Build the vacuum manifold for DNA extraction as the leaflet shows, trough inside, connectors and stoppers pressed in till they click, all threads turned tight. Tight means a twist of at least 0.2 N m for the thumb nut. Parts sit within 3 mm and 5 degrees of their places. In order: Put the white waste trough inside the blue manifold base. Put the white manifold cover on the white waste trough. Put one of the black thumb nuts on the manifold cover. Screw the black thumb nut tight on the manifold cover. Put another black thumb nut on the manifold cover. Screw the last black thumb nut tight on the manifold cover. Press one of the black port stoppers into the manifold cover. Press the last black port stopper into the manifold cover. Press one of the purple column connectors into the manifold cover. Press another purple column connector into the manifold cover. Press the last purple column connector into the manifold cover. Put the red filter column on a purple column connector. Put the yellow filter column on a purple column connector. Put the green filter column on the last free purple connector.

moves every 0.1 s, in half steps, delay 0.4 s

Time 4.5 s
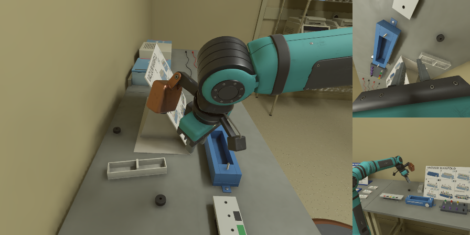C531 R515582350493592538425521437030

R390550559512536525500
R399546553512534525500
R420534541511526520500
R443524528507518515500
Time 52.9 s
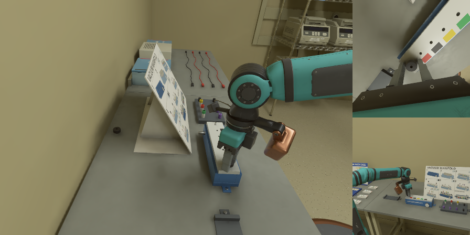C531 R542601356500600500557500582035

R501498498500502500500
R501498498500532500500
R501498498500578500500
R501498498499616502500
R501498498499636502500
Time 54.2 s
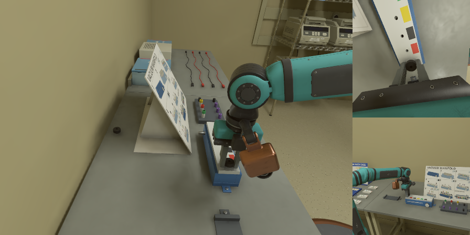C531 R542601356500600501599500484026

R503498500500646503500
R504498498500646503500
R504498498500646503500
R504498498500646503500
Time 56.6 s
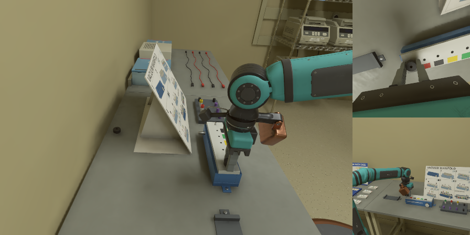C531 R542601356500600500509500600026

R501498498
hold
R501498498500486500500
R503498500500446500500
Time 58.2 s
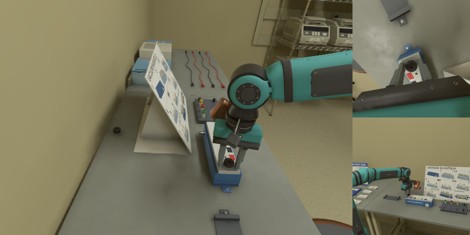C531 R542601356500600500400500509035

R501498498500354500500
R501496498500356500500
R503496500500356500500
R502498501500356500500
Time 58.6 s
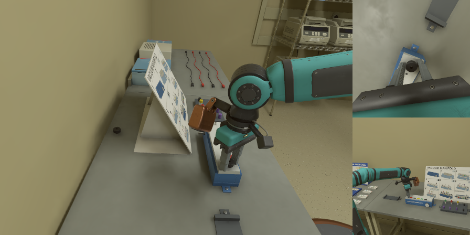C531 R542601356500600500426500433035

R502498501500354500500
R503498500500354500500
R503498500500354500500
R501498498500356500500
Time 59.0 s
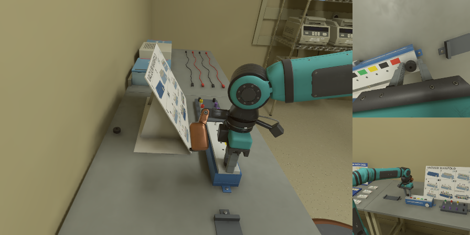C531 R542601356500600500510500400035

R501498498500356500500
R501498498501354498500
R503498500501354498500
R503498500501354498500
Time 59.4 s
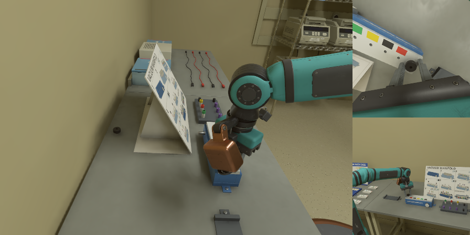C531 R542601356499600500573501432035

R502498501500356500500
R500498500500356500500
R501496498500368500500
R501496498503410500500
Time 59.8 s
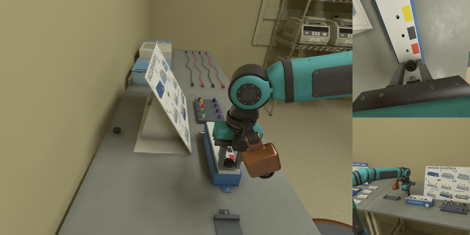C531 R542601356499600500600501508035

R503498500503452500500
R503498500
R503498500500496500465
hold
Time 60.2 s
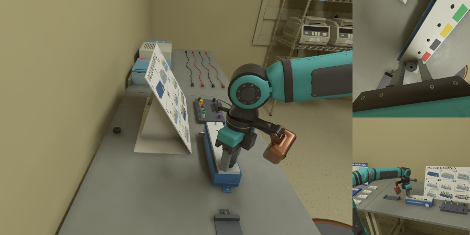C531 R542601356499600500560501580035

hold
hold
R501498498500514500500
R501498498500556500500
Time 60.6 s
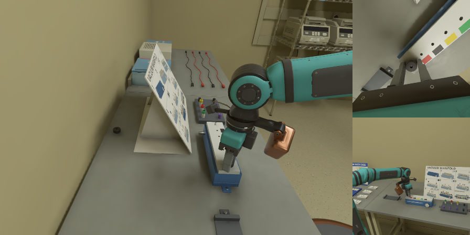C531 R542601356499600500554500584026

R501498498499598502500
R501498498499628502500
R501498498499638502500
R501498498499642502500
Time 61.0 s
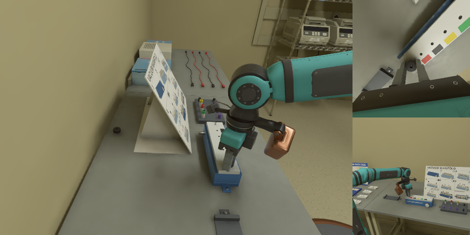C531 R542601356500600501557500582026

R503498500499644502500
R503498500499644502500
R503498500499640502500
R503498500499624502500
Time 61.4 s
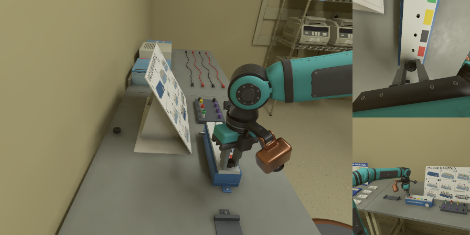C531 R542601356500600501597500526026

R503498500500606503500
R503498500500594503500
R503498500500582503500
R503498500500556503500
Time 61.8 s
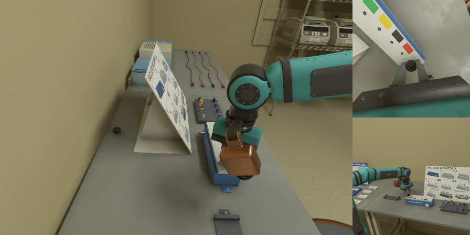C531 R542601356500600500581500441026

hold
R501498498500512500500
hold
hold
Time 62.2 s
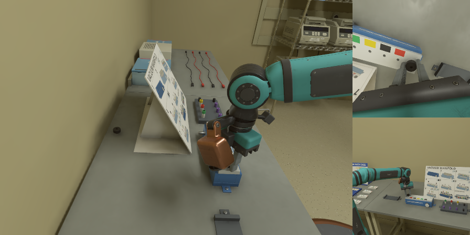C531 R542601356500600500546500411026

R501498498500522500500
R501498498500540500500
R503498500500538500500
hold
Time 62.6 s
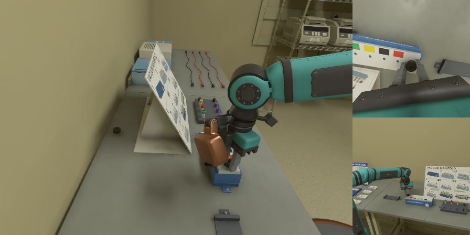C531 R542601356500600500541500409026

hold
hold
hold
R504498498500504500511
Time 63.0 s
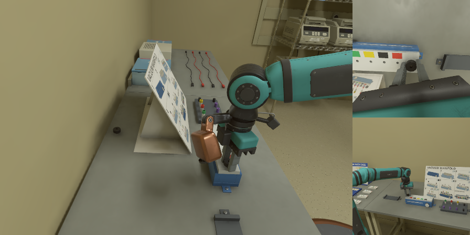C531 R542601356500600500526500404026

hold
hold
hold
R500496500
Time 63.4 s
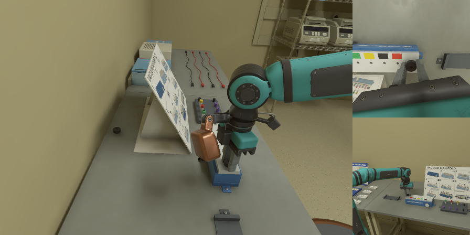C531 R542601356500600500524500403027

R500486500
R498474499502500501500
R490460500503504502500
R477450501508510503500
R457448502511520505500
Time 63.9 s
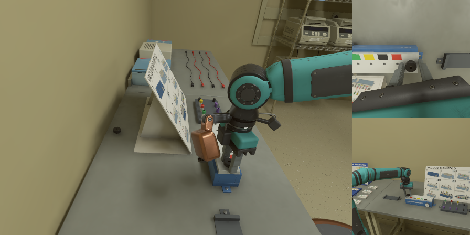C531 R542601356500600500523500403037

R439454503517526507540
R422462503520532509540
R412470504524536512540
R409476504524538515521
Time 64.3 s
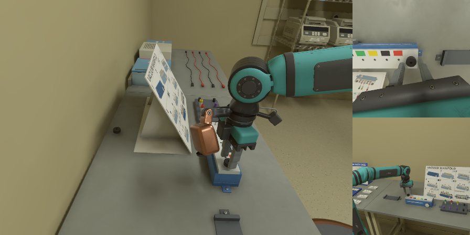C531 R540596356499600502521502402037

R407478503523540516500
R406476505522540518500
R406476505522538518500
R406476505522538521500
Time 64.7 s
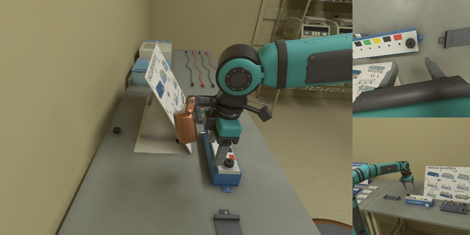C531 R529590356496599513504513401078

R407476503524536522500
R407478503523536523500
R409478504522536525500
R411486511520536527500
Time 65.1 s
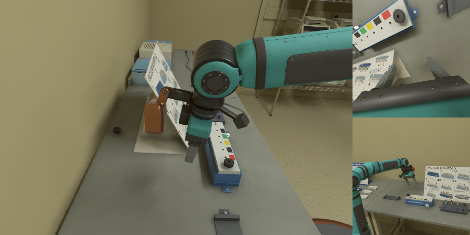C531 R513586357492596526480524405081

R416494519519536525500
R425508530518536527500
R431522542516536529500
R440536553515536530500
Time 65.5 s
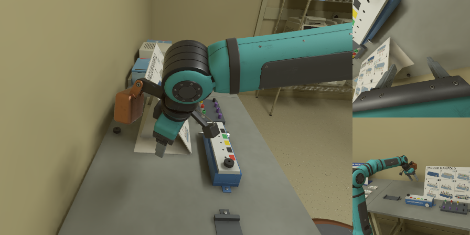C531 R497583358487591540457531415081

R446544560512534531500
R448548563511534532500
R449548565511532532500
R449548565513532534500
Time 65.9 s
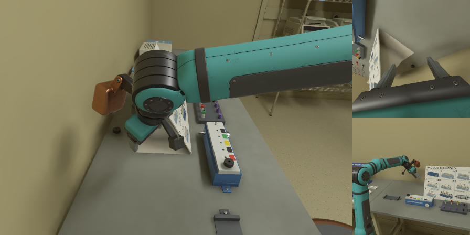C531 R484584362484584552436531430081

R451548563513532534500
R451548563512530535500
R452546564512530535500
R459544569513526534500
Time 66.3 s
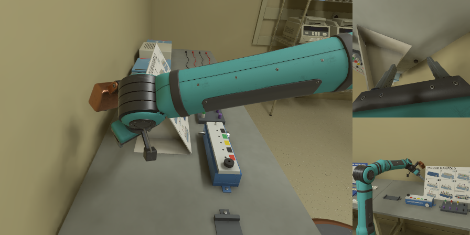C531 R474592372481577560419522446081

R466540572516522533500
R479532571516518529500
R489526564516514526500
R497516549513510519500
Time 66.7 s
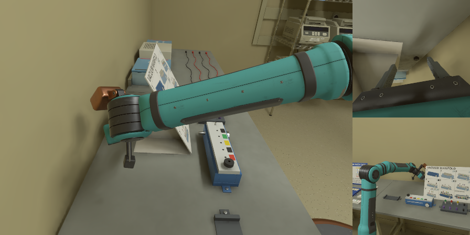C531 R465601384478568570407506465081

R499510536511506513500
R501504520
hold
R502498501502500501500
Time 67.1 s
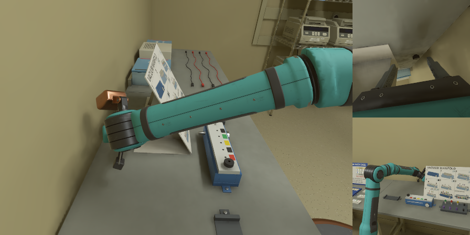C531 R461607396476558577403493475081

R503496500
hold
hold
hold
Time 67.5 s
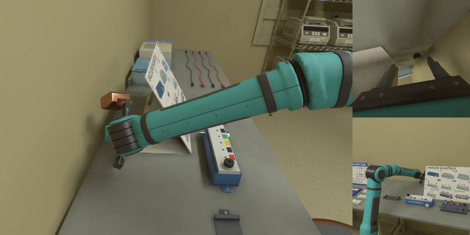C531 R461608399475555580403490476081

R500498507
R497502518
R494506533
R490508545
R489510551
R489510551
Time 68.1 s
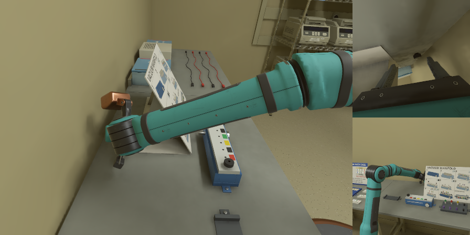C531 R460609400475555580403490476081

R490510542
R493508534
R495504524
R497502518
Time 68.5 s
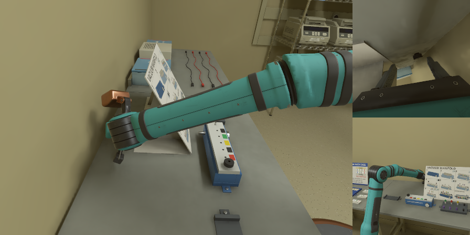C531 R459610407475555580403490476081

hold
hold
hold
R501498498502500501460
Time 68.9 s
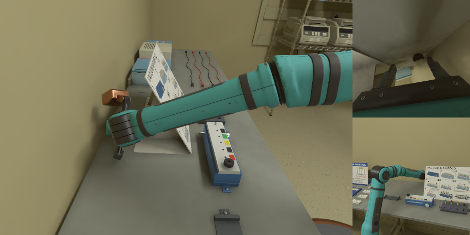C531 R457612413475555580403490476081

R501498498502500501460
R501498498500500500460
R503496500500500500460
R503496500500500500463
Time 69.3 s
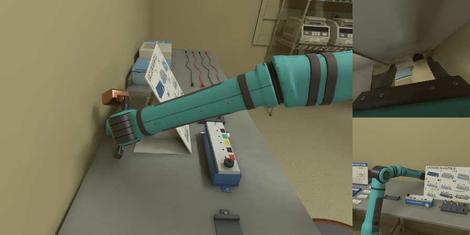C531 R457613414475554580403490476081

hold
hold
hold
R502492494
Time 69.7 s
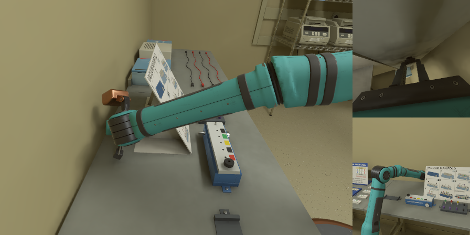C531 R457613414475554580403490476026

R504488488
R508482469500498500500
R513478448
R519474421500496500500
R524474400500494500500
R532476383500492500500
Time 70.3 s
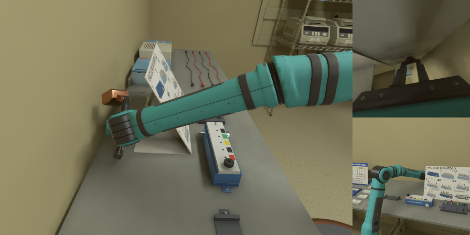C531 R457612413475554580403490476026

R533478374500490500500
R537480375498488499500
R541484380498486499500
R549490393497482500500
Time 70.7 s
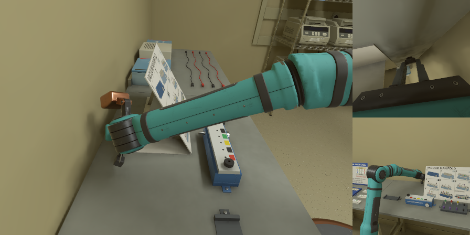C531 R460609400472554580404490474026

R557494403496476499500
R565498411496470499500
R569500416498468499500
R569502419500468500500
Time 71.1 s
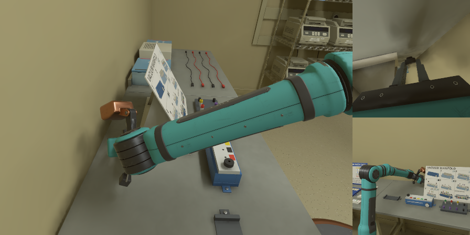C531 R467606378466554577407490466026

R570504422500468500500
R562512429500470500500
R554518440500474500500
R536526459500482500500
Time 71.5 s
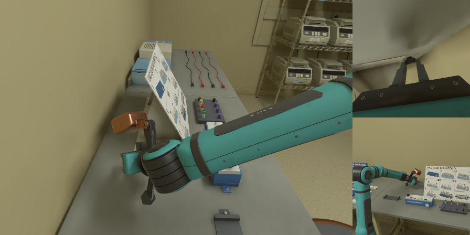C531 R478606364454555570414490450026

R523530475
R512526486
R506518495499498502500
hold
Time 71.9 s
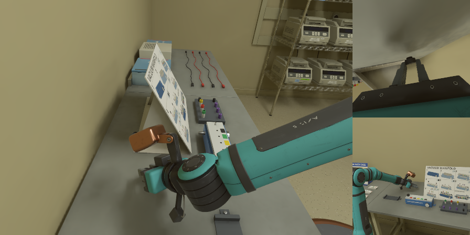C531 R486608354444554563421490439026

hold
hold
hold
R501498498502500501521
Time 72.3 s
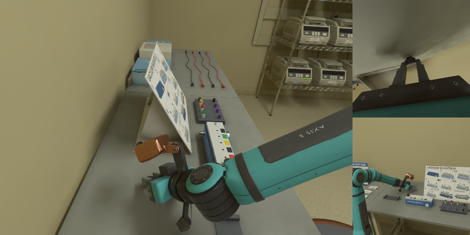C531 R488612352442554561423490437026

hold
hold
hold
R502496501500500497500
R502494501496498492500
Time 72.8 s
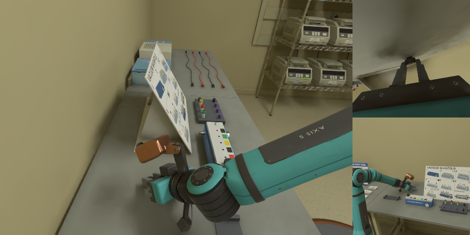C531 R488613352442554561424489436036

R502490501490498486500
R502484501486496478500
R502482501482494470500
R500480500478490465500
R501482498477488464500
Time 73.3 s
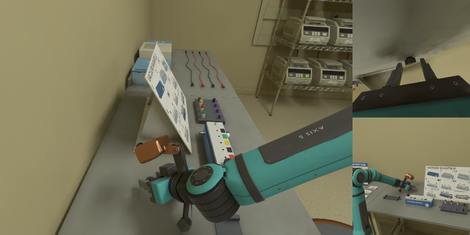C531 R488613352443556560424491436047

R501486498477486464500
R502490497477484464500
R501492498477482464500
R501494496477480464500
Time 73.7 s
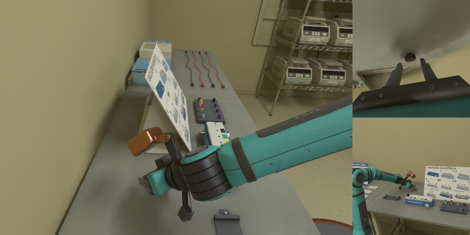C531 R488611353450568554424496435047

R502494497478478465500
R502496497477478467500
R502496497477478467500
R502494497474478467500
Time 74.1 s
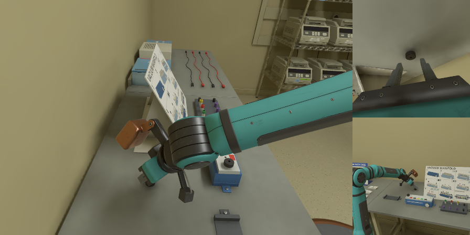C531 R488609353462583540430503429047

R502492497473478469500
R502492497475478470500
R504492498474478472500
R503494495477480477500
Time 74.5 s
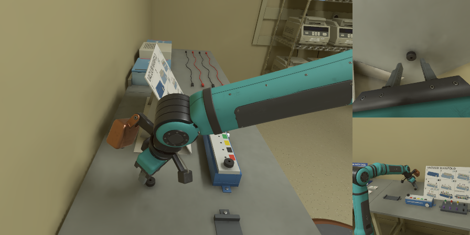C531 R488609352478595523442506419047

R504494498481486482500
R504494498488492489500
R504496498493496493500
hold
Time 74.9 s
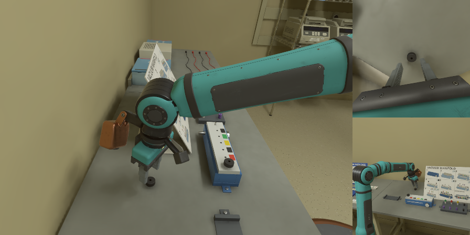C531 R488608352493599507453503412047

R501496498
hold
hold
R505506496
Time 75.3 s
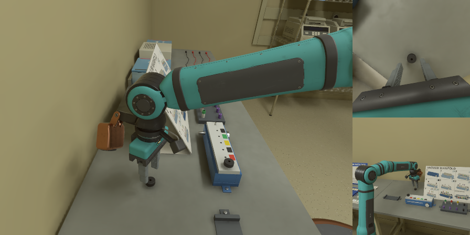C531 R488608352499600501458500409047

R507516493
R507532493
R505540493
R503540495
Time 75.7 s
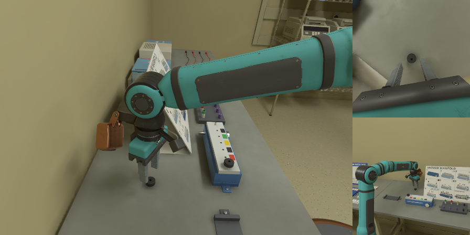C531 R488608352500600500458500409047

R502530497
hold
hold
hold
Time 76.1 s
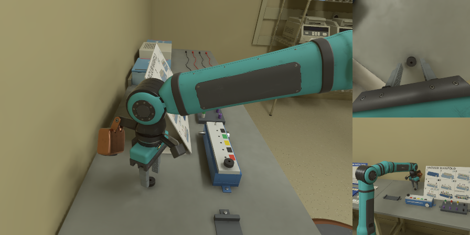C531 R489612351500600500458500409047

R503498500500500500460
R503498500500500500460
R503498500502500501460
hold
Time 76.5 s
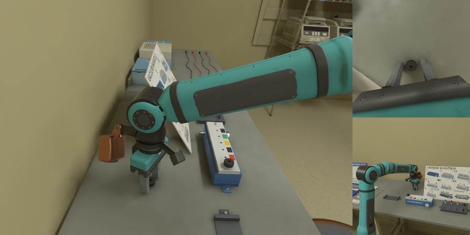C531 R489616351500600500458500409047

hold
hold
R509490501500498500500
R518480505500494500500
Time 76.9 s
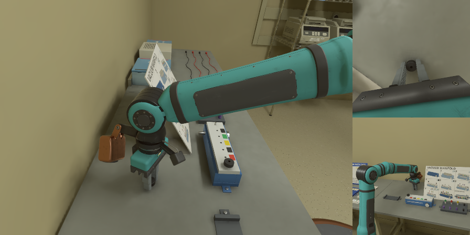C531 R489616351500600500458500409026

R542468517500486500500
R565458529500478500500
R590454542500470500500
R607454549500466500500
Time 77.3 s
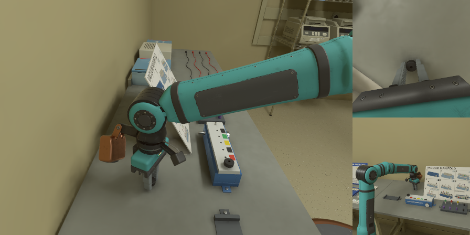C531 R490615351500600501459500409026

R620456553500462500500
R622456557500460500500
R617456563501458498500
R610458570501458498500
